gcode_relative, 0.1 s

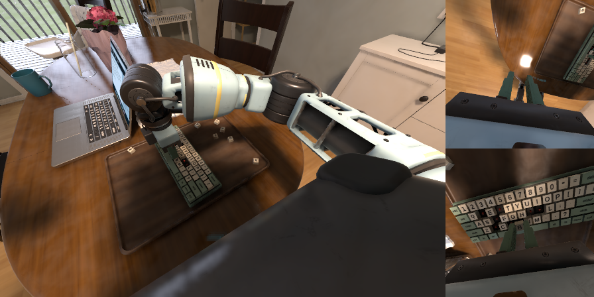R 521 -30 62, 0 0 -100, -99 -11 0, 17. L 406 263 259, -1 0 -100, 11 -99 0, 25. Base. Camera 212 -36 428, 53 -29 -79, -48 -88 0

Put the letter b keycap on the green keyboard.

T1 G91 G1 X0.7 Y-0.2 Z-3.1 A0.0 B0.0 C0.0 S10.8
